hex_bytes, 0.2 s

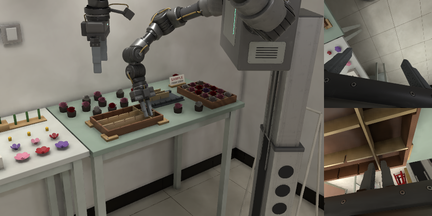R -57 690 1495, 30 87 -40, 81 0 59, 14. L -171 285 966, 0 100 0, 2 0 -100, 110. Base. Camera 738, 0 40 92, 100 -1 0

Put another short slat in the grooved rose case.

75884561A7EF81E7CEB6D800800800800800800000800800800
